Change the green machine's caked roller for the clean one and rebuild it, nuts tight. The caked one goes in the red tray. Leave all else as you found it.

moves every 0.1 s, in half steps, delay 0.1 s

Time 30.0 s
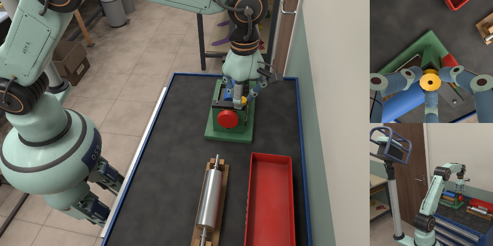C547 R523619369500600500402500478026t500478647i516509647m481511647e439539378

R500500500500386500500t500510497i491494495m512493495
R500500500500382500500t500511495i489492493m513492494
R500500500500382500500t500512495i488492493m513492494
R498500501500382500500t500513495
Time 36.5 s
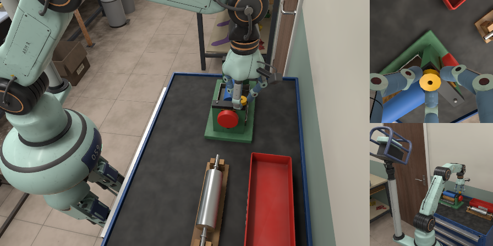C547 R523618369500600500401500488026t500479647i518510647m482511648e439539379

R500500500500490500500i498498500
R500500500500448500500t500506498i496497497m508496497
R501500502500406500500t500510497i492495495m512493495
R500500500500386500500t500509498m511494496
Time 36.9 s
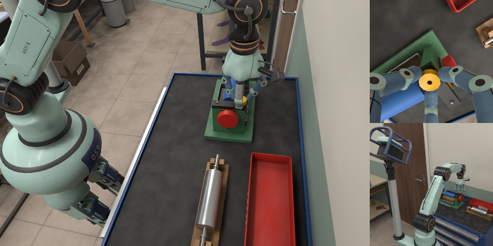C547 R523618369500600500408500460024t500479646i515509647m482510647e439539379

R500500500500384500500t500508497i491494495m511494495
R500500500500382500500t500509497i490493495m512494495
R500500500500382500500t500511496i489493494m513493494
R499500498500382500500t500512495i487492492m514492493
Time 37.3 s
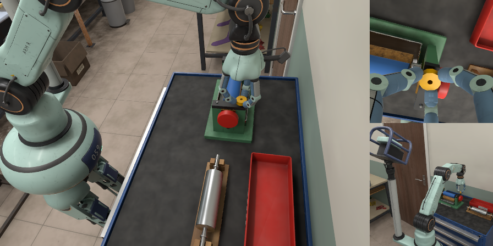C547 R523618369500600500473500404022t500480646i515509646m483509646e439539379

R497500500500382500500
R497500500500382500500t500511495
R499498498500382500500
R499498498500382500500
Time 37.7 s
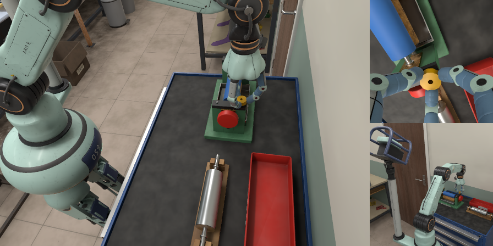C547 R523618369500600500558500418022t500480646i516509646m484510646e439539379

R498500497500382500500
R498500497498384501500
R499500498498382501500
R499500498500382500500
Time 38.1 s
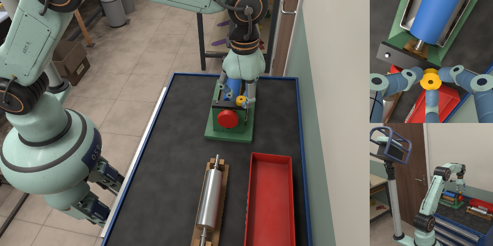C547 R523618369500600500598500482022t500480646i516509646m485510646e439539379

R498500497500382500500i486492493m512491494
R498500497500382500500
R499500498500380500500
R500500497500380500500
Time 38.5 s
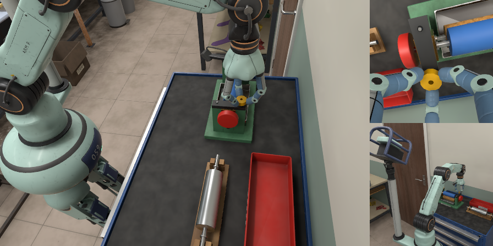C547 R523618369500600500568500574022t500481646i516509646m484511647e439539379

R500500497498382501500m513490493
R500500497497384500500
R500500497499384498500
R500498497500382500500
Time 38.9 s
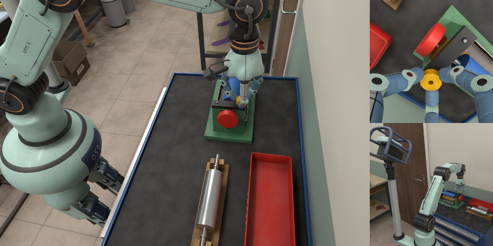C547 R523618369500600500485500599022t500481646i516509646m484510647e439539379

R500498497500382500500
R500500497500382500500
R500500497500390500500
R500498497500430500500
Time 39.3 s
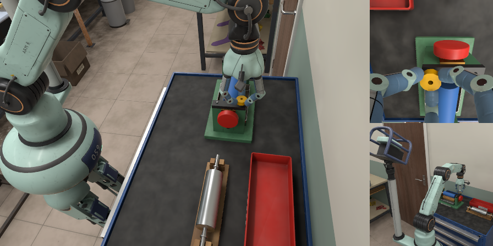C547 R523618369500600500414500551022t500480646i515509646m483510647e439539379

R499494498
R499488498
R500486500
R500482500500500500500
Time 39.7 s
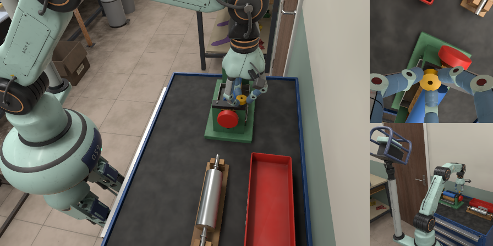C547 R523617369500600500405500532022t500480646i515509646m483510647e439539379

R500478500
R500480500
R500484500i488491494
R500492500
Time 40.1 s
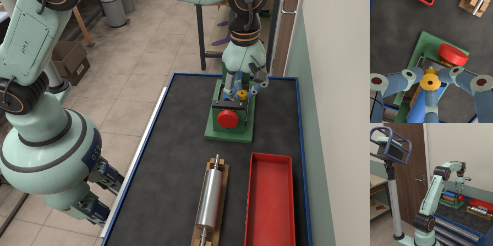C547 R523612369500600500405500532022t500480646i515509646m483510647e438538379

hold
hold
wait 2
R501500502
hold
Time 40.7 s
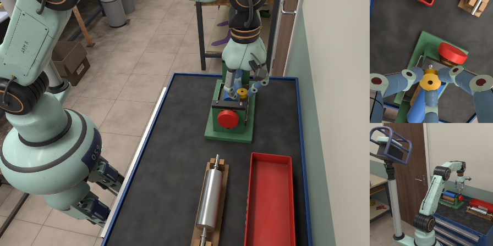C547 R523612369500600500405500532022t500480646i515509646m483510647e438538379

hold
hold
R492500496500506500500
R480504492500514500500
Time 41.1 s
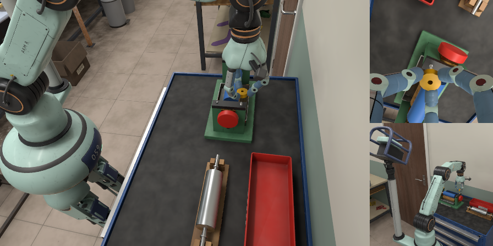C547 R522612369500600500406500534022t500480646i515509646m483510647e438538379

R460514484499528498500
R438526475499542498500
R419538464500556500500
R405546459500566500500
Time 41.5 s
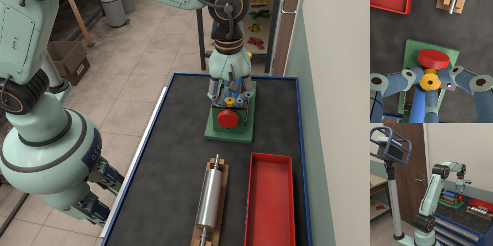C547 R512616365501600500417501556022t500480646i515509646m483510647e431532378

R398550457500570500500
R396550456502570499500
R396550456502570499500
R394550457500572500500
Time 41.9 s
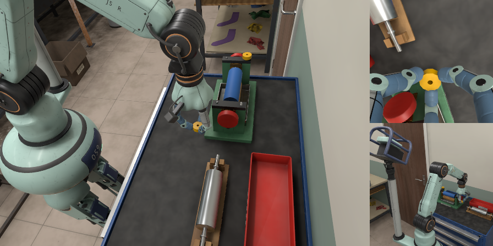C547 R487629354502600500463501593022t500480646i515509646m483510647e415522375

R396550456500572500500
R400552458500570500500
R414558465500560500500
R438562475500542500500
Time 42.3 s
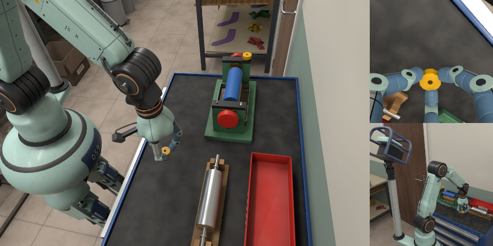C547 R468639346503600499508500600022t500480646i515509646m483510647e408519373

R466558487500524503500
R489548495
R500532500500500500500
R503516500
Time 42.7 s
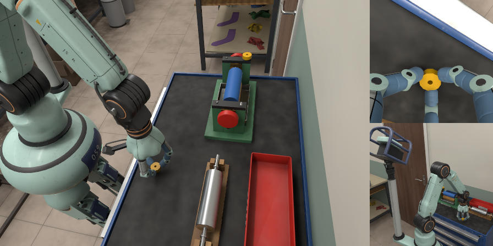C547 R462651343503600499524500597022t500480646i515509646m483510647e412521369

hold
hold
R500500500t500508497i491493495m510493495
R500498500t500503499i497498498m504497498
R500496500t500499500i501501500m499501500
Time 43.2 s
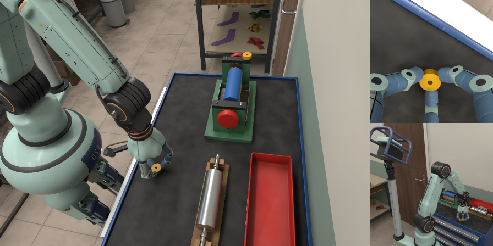C547 R462651343503600499523500597022t500480646i515509646m483510647e412521369

R500494500t500497500i503502500m497502500
R502486499t500495500i504502500m496502500
R503478500t500483499i517509499m484509499
R501468502t500473500i524514500m476513499
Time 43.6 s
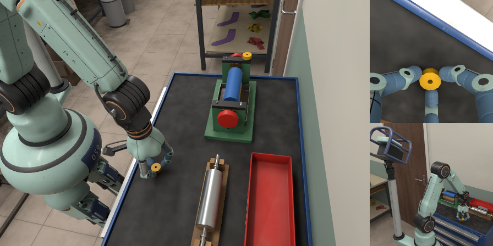C547 R462650343503600499523500597028t500477647i518510646m481511647e411521370

R504458502t500466500i531518500m469518499
R508446504t500472500i527516500m473516500
R513438505
R530438511t500492500
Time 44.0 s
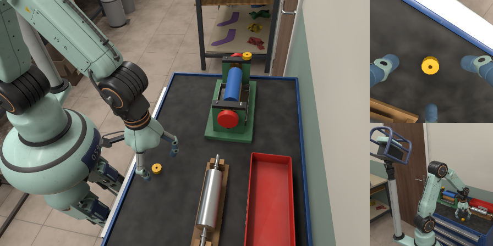C547 R463639344503600499523500597103t500439647i551529647m448530647e404517373

R547442518i504502500
R558448523500500503500t500499500m499500500
R564454526
R571464528501500502500
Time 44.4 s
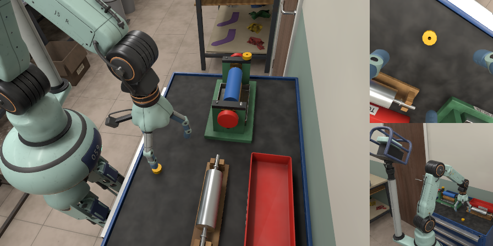C547 R473626348502600499523501597115t500435647i557533647m443533647e406517376

R575474530
R578480531
R579480532
R578480531503500500500
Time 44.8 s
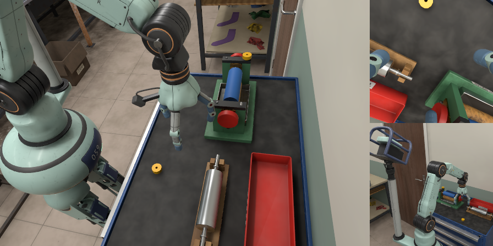C547 R490620355501600499523501597115t500435647i557533647m443533647e416522376

R575480530
R571484528
R564486526500500500500
R551494520
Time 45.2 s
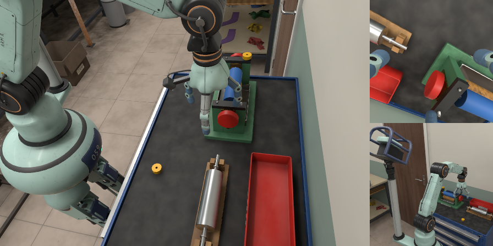C547 R506616361500600500523500597115t500435647i557533647m443533647e427529377

R535502515
R521510509
R512516504
hold
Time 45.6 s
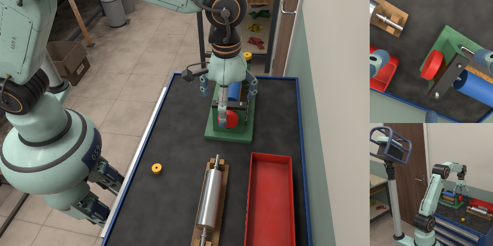C547 R513617364500600500523500597115t500435647i557533647m443533647e431532377

R500504500
hold
hold
R499512498
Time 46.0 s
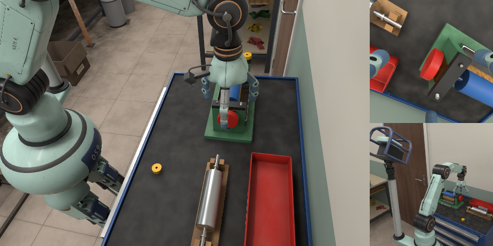C547 R514618364500600500523500597115t500435647i557533647m443533647e431532377

R499522498
R500526497
R502524499
R500514500
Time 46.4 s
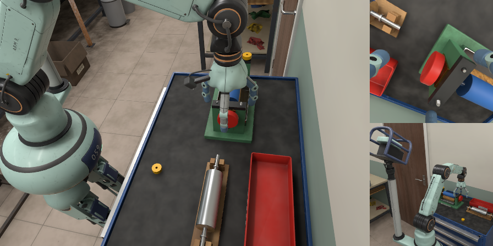C547 R514622364500600500523500597115t500435647i557533647m443533647e432533377

hold
hold
Ri492496500m508496500
Ri490495500m509495500
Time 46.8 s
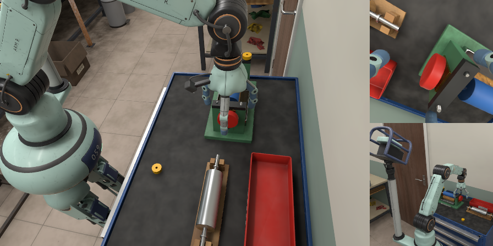C547 R513624364500600500523500597115t500435647i557532647m443532647e433534377

Ri491495500m509495500
Ri493496500m506497500
Ri490495499m510495499
Ri487494499m512495499
Ri485494499m514495499
R499500498i482494499m517495499
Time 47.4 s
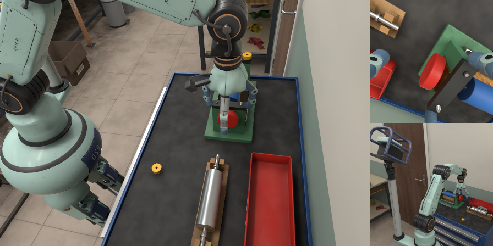C547 R514624364500600500523500597105t500435647i551528646m449528646e433534377

Ri481495499m519495499
Ri481496499m520497499
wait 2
R500488500
R501478504
R501470504
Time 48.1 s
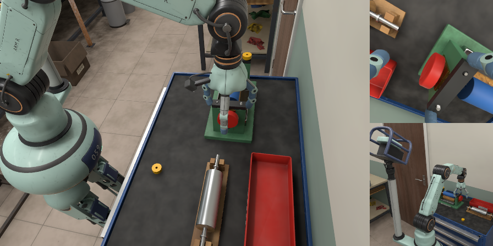C547 R514621364500600500523500597104t500435647i550528646m450528646e432533377

R501470502
R500480500
hold
R500498500
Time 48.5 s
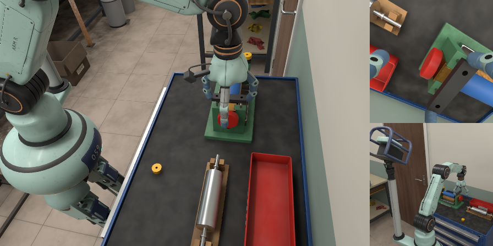C547 R514617364500600500523500597104t500435647i550527646m450528646e431532377

hold
R497498500
R488496501
R473492504
R443492509
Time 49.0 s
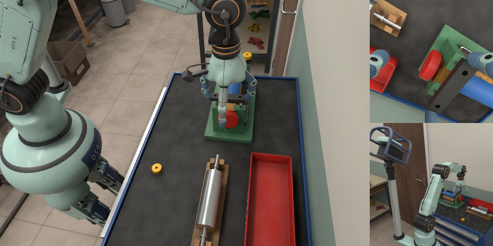C547 R512617365500600500523500597104t500435647i550527646m450528646e430532377

R413496512502500499500
R388498515
R378506515503502500500
R388534515
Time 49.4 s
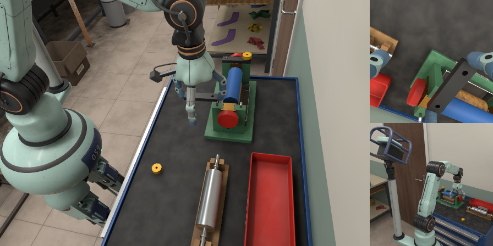C547 R492617367501600500524499597104t500435647i550527646m450528646e415522380

R407568514503500500500
R443600509
R475616503
R494610499
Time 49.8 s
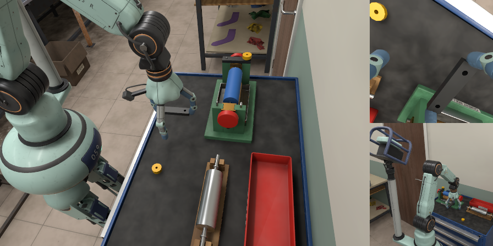C547 R474637370501600502524498597104t500435647i551527646m450528646e409519380

R500590500
R498562501
R498534501
R500514500
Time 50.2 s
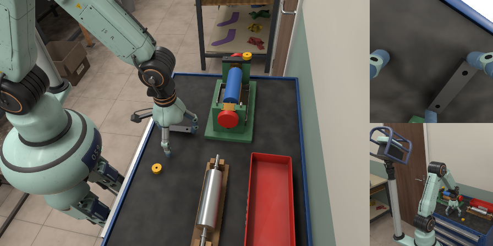C547 R474652370501600502524498597104t500435647i551527646m450528646e419524378

hold
Ri495500500m504499500
Ri492500501m507498501
Ri493500501m506499501
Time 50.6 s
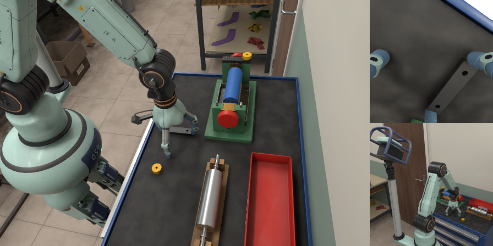C547 R474652370501600501524498597105t500435647i551527646m449528646e419524379

R500500500i497500500m503500500
R500498500t500499500i501500500m500501500
R500496500t500496500i503501500m498502500
R500492500t500495500i503502500m497502500
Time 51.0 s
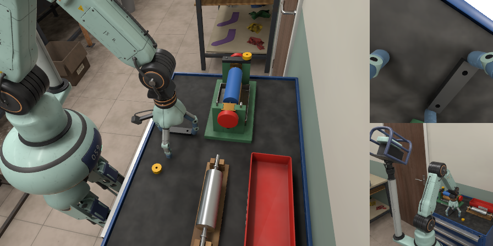C547 R474652370501600502524498597107t500434647i552528646m448528647e419524379

R500482500t500498500
R500474500t500502500i503503500m497503500
R500480500t500504500
Rt500504500i501502500
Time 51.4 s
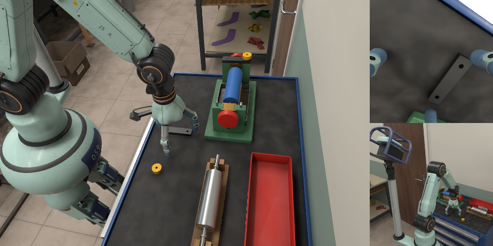C547 R474648370501600502524498597113t500433647i555531647m445531647e416522379

hold
hold
R500488500t500513500i489495500m510494500
R500468500
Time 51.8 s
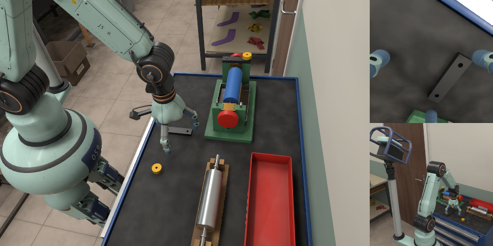C547 R474648370501600502524498597112t500435647i555531647m445532647e416522379

R500440500i490494500m510495500
R502418499500506500500t500505500i490494500m510494500
R513404498498532501500t500503500i490494500m510494500
R527406496500560503500t500504500i490494500m510494500
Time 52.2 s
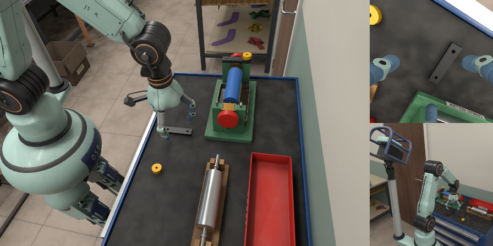C547 R475633370502600502529498596084t500448647i542524647m457525647e408518380

R538428495502584503500t500506500i490494500m511494500
R544456493502598503500t500511500i490494500m511494500
R546478492501602502500t500512500i491495500m510495500
R547488494500606503500t500512500i495497500m505497500
